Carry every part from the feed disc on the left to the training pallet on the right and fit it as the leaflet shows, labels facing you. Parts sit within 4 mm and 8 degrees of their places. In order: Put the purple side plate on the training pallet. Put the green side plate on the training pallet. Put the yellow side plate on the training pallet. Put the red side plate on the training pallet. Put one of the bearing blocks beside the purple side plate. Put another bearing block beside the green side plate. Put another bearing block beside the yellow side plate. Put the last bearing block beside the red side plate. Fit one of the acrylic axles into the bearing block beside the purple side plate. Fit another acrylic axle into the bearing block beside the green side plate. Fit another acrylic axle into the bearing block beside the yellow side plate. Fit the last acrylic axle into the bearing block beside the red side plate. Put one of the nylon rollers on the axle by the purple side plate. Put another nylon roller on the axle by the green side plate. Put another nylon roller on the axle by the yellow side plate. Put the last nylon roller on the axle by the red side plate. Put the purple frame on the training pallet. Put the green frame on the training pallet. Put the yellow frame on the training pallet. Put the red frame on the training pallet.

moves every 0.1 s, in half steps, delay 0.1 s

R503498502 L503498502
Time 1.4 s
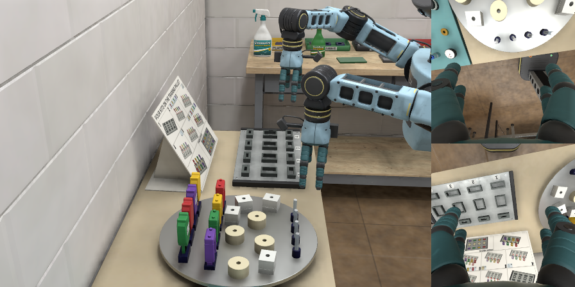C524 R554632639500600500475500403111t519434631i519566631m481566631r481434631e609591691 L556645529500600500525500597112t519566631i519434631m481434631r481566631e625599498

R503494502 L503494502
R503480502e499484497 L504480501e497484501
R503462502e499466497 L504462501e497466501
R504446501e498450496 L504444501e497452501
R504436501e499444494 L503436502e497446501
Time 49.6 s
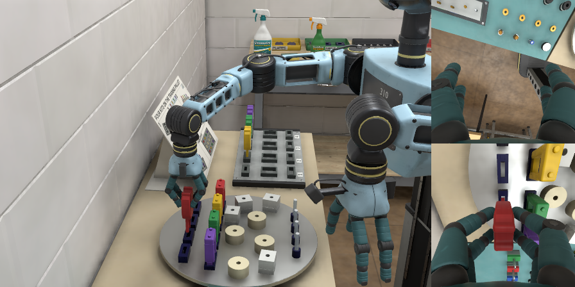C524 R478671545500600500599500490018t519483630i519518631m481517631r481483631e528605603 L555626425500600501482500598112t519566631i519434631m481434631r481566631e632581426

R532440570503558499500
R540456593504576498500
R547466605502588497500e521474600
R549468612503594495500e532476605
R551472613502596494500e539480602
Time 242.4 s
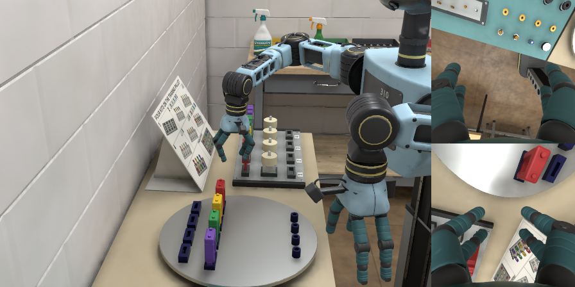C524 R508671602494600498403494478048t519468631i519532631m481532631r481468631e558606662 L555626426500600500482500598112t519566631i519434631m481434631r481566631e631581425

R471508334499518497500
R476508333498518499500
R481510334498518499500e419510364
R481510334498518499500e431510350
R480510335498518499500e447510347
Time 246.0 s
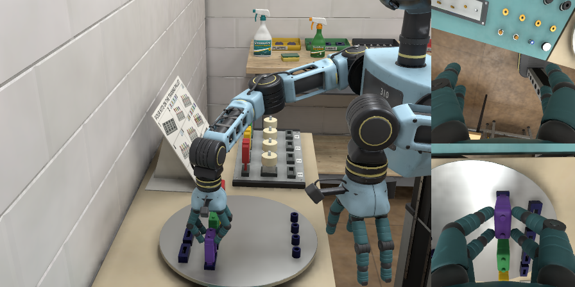C524 R493683520500600500400500510022t519481631i519519631m481518631r481480631e532616585 L555626425500600500482500598112t519566631i519434631m481434631r481566631e632581426

R502458504t500507497i500489496m500488495r500510496e495474507
R502420511t500512495i500483493m500481491r500517493e489454519
R505384525t500512495i500482492m500480491r500519492
R506366541498500499500m500481492r500518493
R506366555
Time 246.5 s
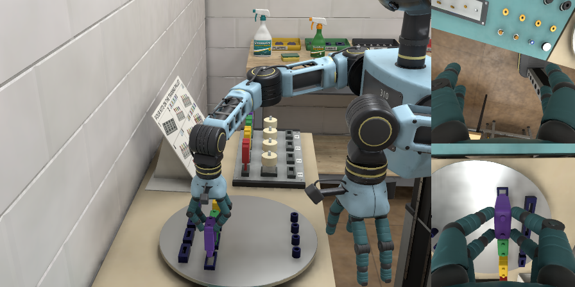C524 R493673521500600500400500510018t519482630i519517630m481516631r481482630e530609588 L555627425500600501482499598112t519566631i519434631m481434631r481566631e632582426

R507392578i500483493
R511428604
R517462631e505480627
R524482652498500499500
R531492662
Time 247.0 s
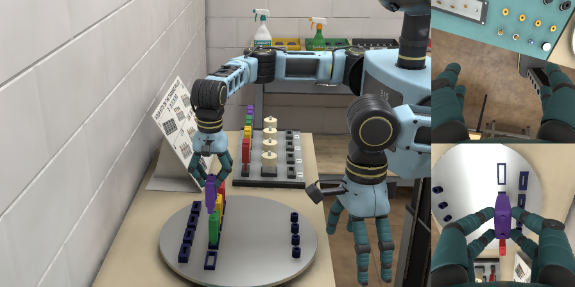C524 R494653538499600499400499509018t519482630i519517630m481516631r481482630e528601608 L555626425500600501482499598112t519566631i519434631m481434631r481566631e632582426

R538498667
R544500666
R549500665499500497500
R552498664e592502631
R556498662e606500624
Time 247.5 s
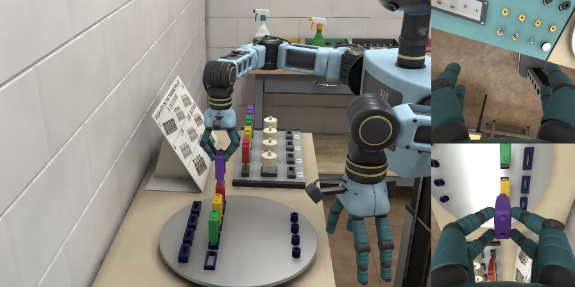C524 R501652572499600497400499509018t519482630i519517630m481516631r481482630e538602641 L555626425500600501482499598112t519566631i519434631m481434631r481566631e632582426

R561500661
R565500659499500497500
R569500657
R572498656
R573500655
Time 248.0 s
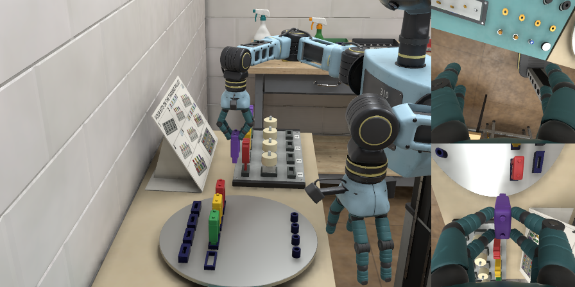C524 R512652605499600496400499509018t519482630i519517630m481516631r481482630e563603665 L555626426500600501482499598112t519566631i519434631m481434631r481566631e631582425

R576500654501500498500
R578504651498500499500e654508523
R579512649e647510509
R580522648e637510495
R580526648e625508484 Le501502498
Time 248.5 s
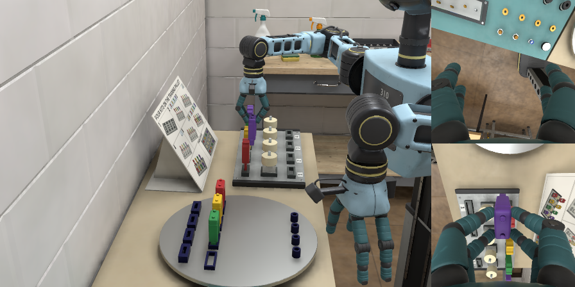C524 R526653637499600494400500509018t519482630i519517630m481516631r481482630e595604674 L556626426500600501482500598112t519566631i519434631m481434631r481566631e631582425

R580530648e612506478
R580530648500502500500e593504474
R582532649e579502474
R581532650e562500477
R581532650501500498500e544502482 Le499496502
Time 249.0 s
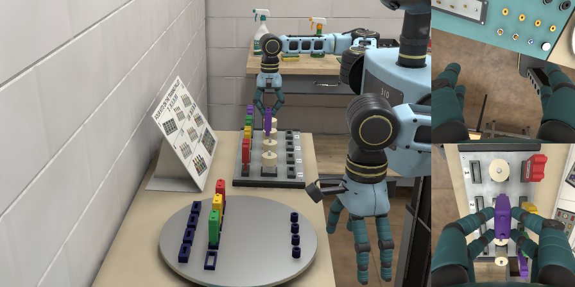C524 R542659668499600493400500510018t519482630i519517630m481516631r481482630e619605670 L556626426500600501482500598112t519566631i519434631m481434631r481566631e631582425

R579534649501500498500e528502488
R576542647e511504495
R573554645500500500500e493508503
R568564641e480514508
R564570636
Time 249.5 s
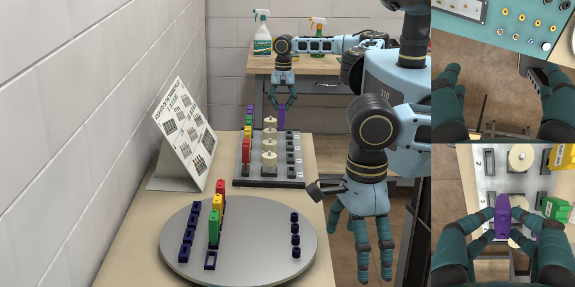C524 R556667699499600492400500510018t519482630i519517630m481516631r481482630e624607668 L556626426500600500482500598112t519566631i519434631m481434631r481566631e631582425

R555568621
R543558596
R531540565
hold
R509506516
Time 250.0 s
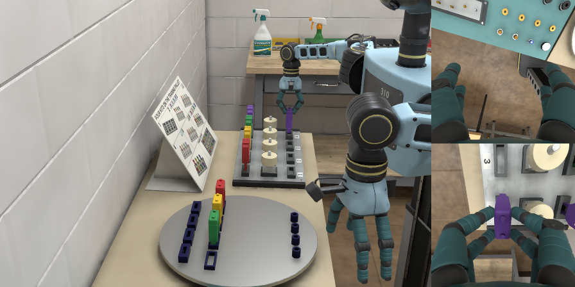C524 R566680723499600491400500510018t519482630i519517630m481516631r481482630e615610671 L556626426500600500482500598112t519566631i519434631m481434631r481566631e631582425

hold
hold
hold
hold
hold
R502498497
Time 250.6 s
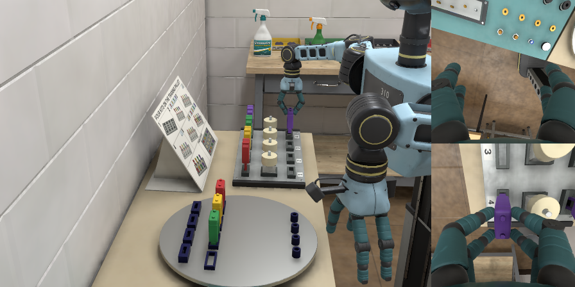C524 R567681725499600492400500510018t519482630i519517630m481516631r481482630e614610671 L556626426500600500482500598112t519566631i519434631m481434631r481566631e631582425

R501498496
hold
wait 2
R501502498500498500500
R499504497500496500500
R498508499
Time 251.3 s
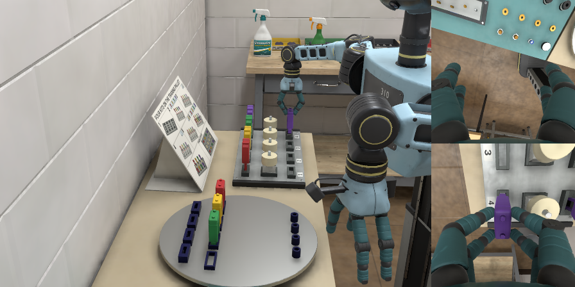C524 R567682724499600492400500509018t519482630i519517630m481516631r481482630e615610671 L556626426500600500482500598112t519566631i519434631m481434631r481566631e631582425

R500510500
R501510503
R501506506t500510497r500518493
R502504504
R500504500504500501500
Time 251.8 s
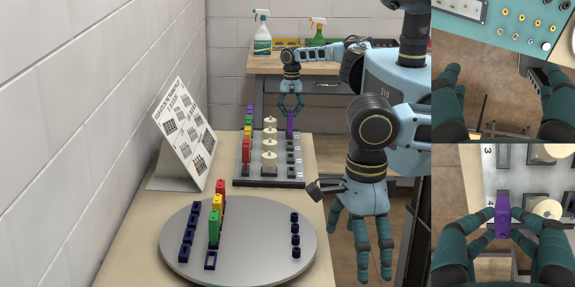C524 R567684725499600492400500508018t519482630i519517630m481516631r481482630e614611671 L556626426500600500482500598112t519566631i519434631m481434631r481566631e631582425

R502504494507500500500
R501506491510500500500
R502508489510500500500
R501510488510500500500
R500510490510500500500
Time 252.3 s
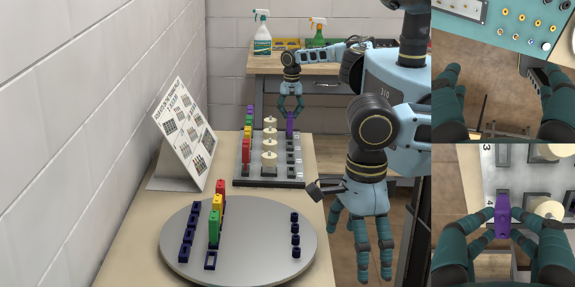C524 R567685724499600497400500508018t519482630i519517630m481516631r481482630e616610671 L556626426500600500482500598112t519566631i519434631m481434631r481566631e631582425

R500510493
R501508496
hold
R501502498
hold
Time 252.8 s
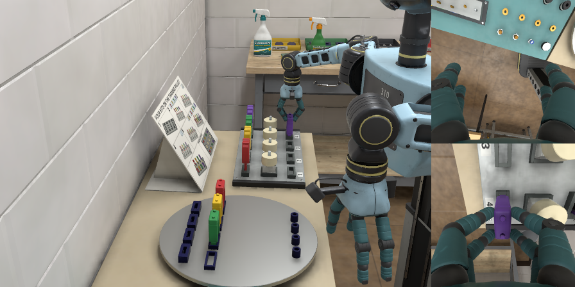C524 R567687723500600501400499508018t519482630i519517630m481516631r481482630e618610670 L556626426500600500482500598112t519566631i519434631m481434631r481566631e631582425

hold
Rt500506498i500489496m500489496r500511496
Rt500501500i500498500m500498500r500502500
R501500498t500498500i500502500m500502500r500498500
Rt500496500i500504500m500504500r500496500
Rt500492500i500508500m500510500r500492500
R500498500t500490500i500511500m500512500r500490500
R500480500i500508500m500509500r500493500
R501458498
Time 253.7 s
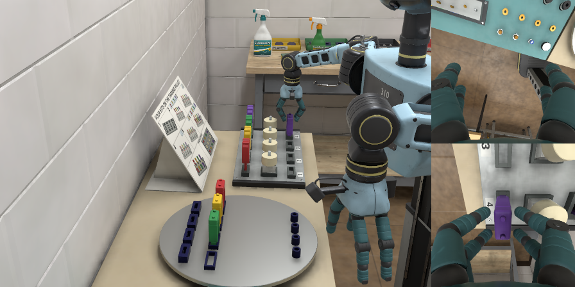C524 R567687723500600501400499508035t519474630i519525631m481525631r481474631e618610670 L556626426500600500482500598112t519566631i519434631m481434631r481566631e631582425

R502426497t500499501
R498406492
R490412472e523482491
R479436446
R465466410
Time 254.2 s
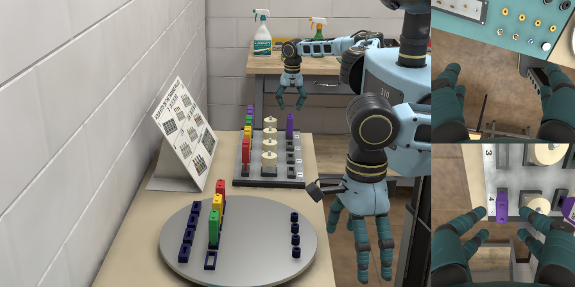C524 R566673721499600502400499508043t519470631i519529631m481530631r481470631e622606669 L556626426500600500482500598112t519566631i519434631m481434631r481566631e631582425

R451486381
R442498358
R439502349497500501500e508500496
R438504343e493504503
R436504342e482504509
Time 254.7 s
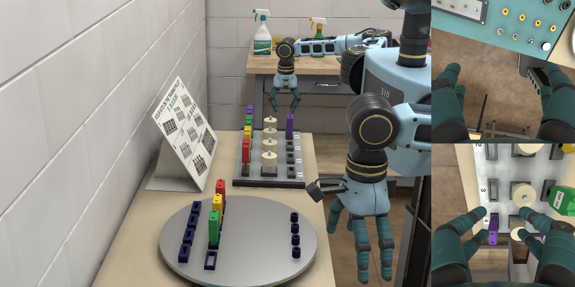C524 R556669698500600503400499508043t519470631i519529631m481530631r481470631e626604667 L556626426500600500482500598112t519566631i519434631m481434631r481566631e631582425

R436504342e468504514
R436504342e452506520
R438504343
R438504343
R438504343
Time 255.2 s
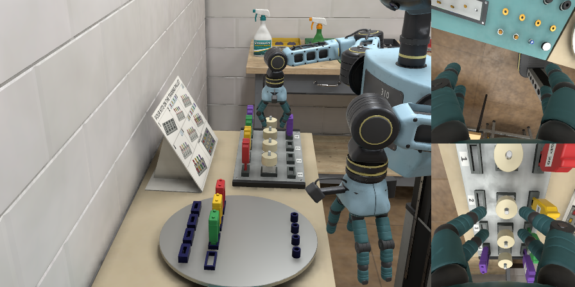C524 R543670665500600502400499508043t519470631i519529631m481530631r481470631e619605670 L556626426500600500482500598112t519566631i519434631m481434631r481566631e631582425

R438504343
R438504340496502499500
R436504342
R438506343
R438506343
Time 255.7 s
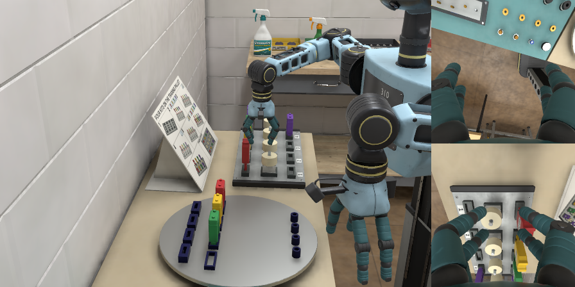C524 R531671632500600502400500509043t519470631i519529631m481530631r481470631e593605674 L556626426500600500482500598112t519566631i519434631m481434631r481566631e631582425

R439508342
R439506342e335500430
R439508342e345496415
R439506342
R438506343
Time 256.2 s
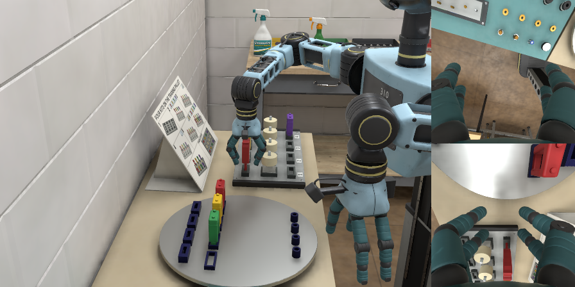C524 R518673599501600501400501509043t519470631i519529631m481530631r481470631e558605662 L555626426500600500482500598112t519566631i519434631m481434631r481566631e631581425

R438506343
R438506343
R440506344e418508358
R441506345e432508349
R444506352e450508351
